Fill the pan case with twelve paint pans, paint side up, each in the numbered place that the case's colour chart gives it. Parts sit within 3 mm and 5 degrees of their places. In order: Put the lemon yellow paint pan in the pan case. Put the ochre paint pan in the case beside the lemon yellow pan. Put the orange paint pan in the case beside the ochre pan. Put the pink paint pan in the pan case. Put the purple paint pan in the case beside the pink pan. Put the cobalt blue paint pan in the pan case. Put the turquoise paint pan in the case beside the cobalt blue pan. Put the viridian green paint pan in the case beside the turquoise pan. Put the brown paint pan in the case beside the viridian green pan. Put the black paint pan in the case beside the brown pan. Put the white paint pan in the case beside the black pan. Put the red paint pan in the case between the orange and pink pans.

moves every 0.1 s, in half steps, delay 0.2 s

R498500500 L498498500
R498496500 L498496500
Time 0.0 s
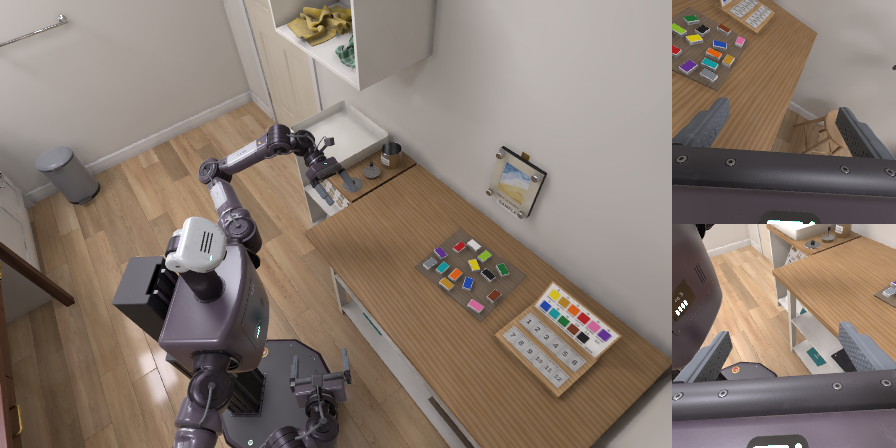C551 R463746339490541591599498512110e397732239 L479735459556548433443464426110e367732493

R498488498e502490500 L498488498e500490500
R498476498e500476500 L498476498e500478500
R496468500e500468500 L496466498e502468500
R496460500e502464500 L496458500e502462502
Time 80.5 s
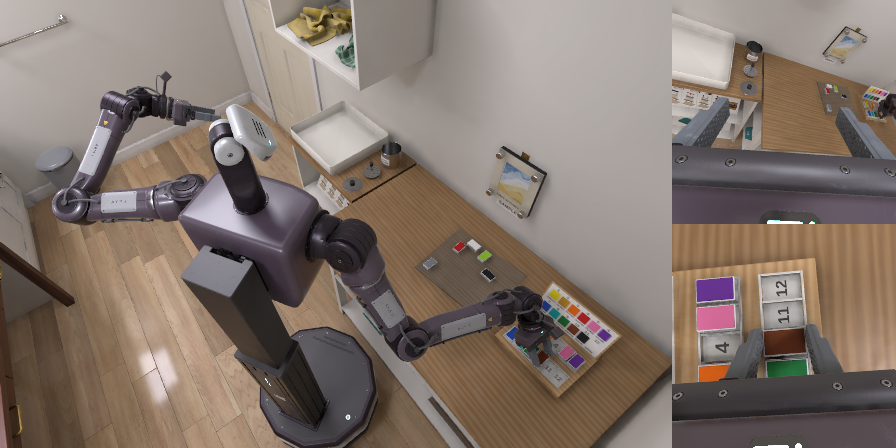C551 R618809354531584455418500443044e517748349 L384683506584548526546464419110e309681417

R499502497
hold
hold
hold
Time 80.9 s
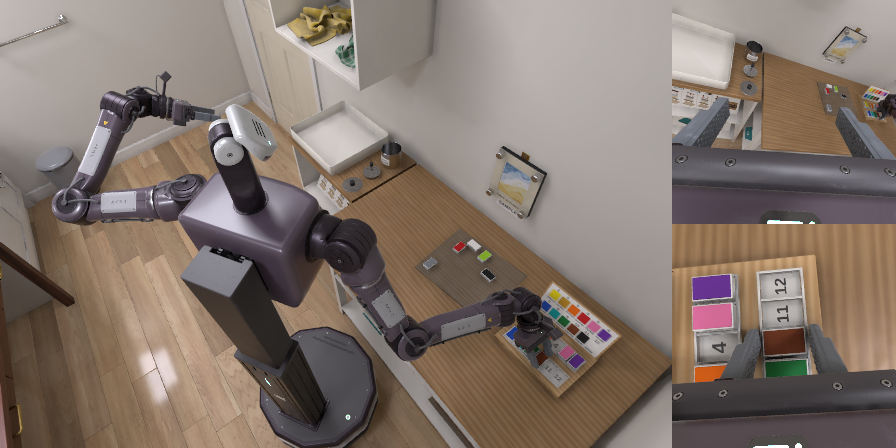C551 R618810354531584455418500443054e517748349 L384683506584548526546464419110e309681417

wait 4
R498498499
hold
hold
R498484499
R497468501500498500500
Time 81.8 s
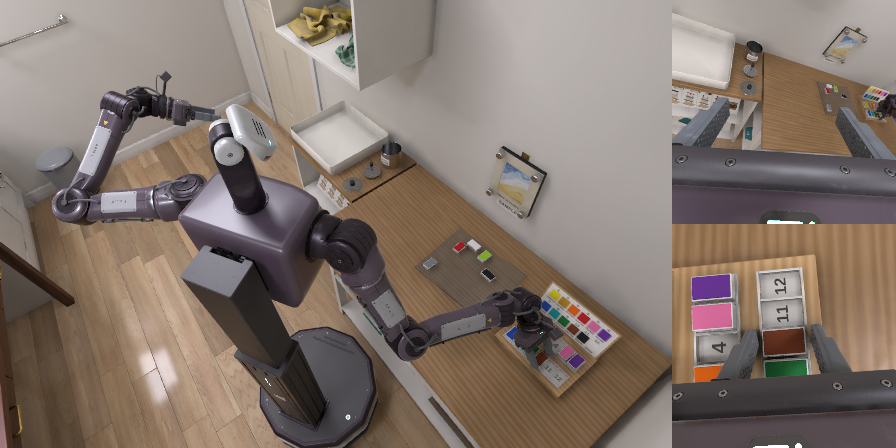C551 R618810354531584455418500443054e517748349 L384683506584548526546464419110e309681417

R497460514500488500500
R492460531500478500500
R485466561500462500500
R479476586500446500500
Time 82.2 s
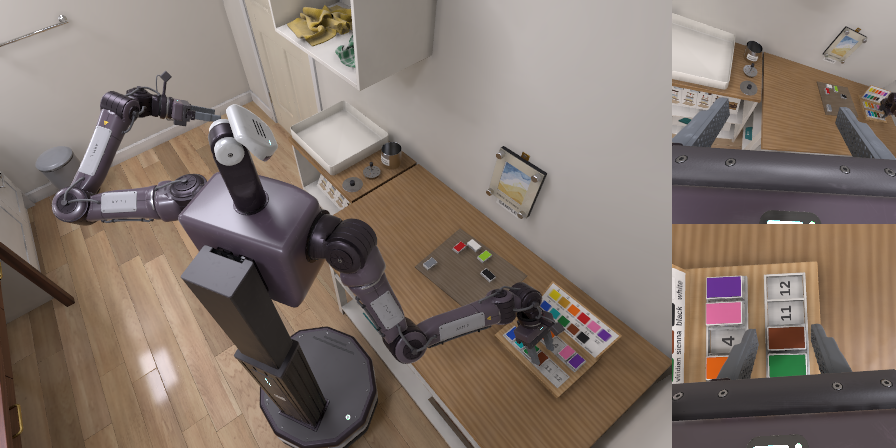C551 R617802357535584458423500436054e514748347 L384683506584548526546464419110e309681417

R475486602501440498500
R475494608501440498500
R474498610500440500500
R473500609500440500500
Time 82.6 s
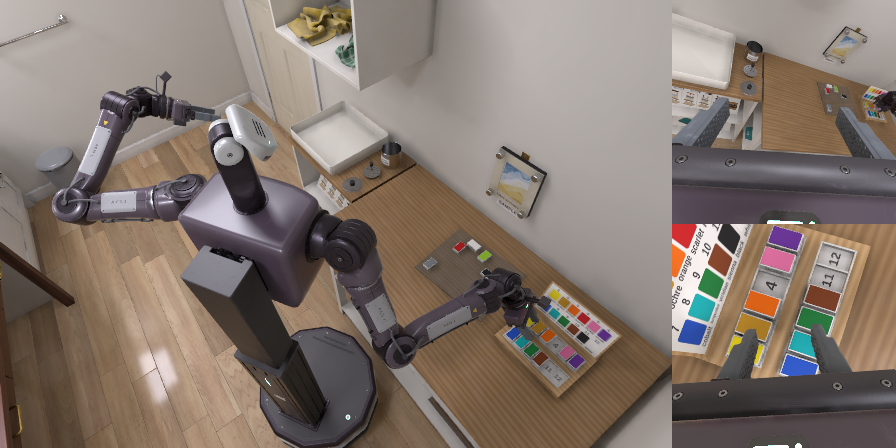C551 R612799379550583476457500410054e508750344 L384683506584548526546464419110e309681417

R470500611500438500500e487510510
R468500610502438501500
R468500610502440501500
R468502610503440499500
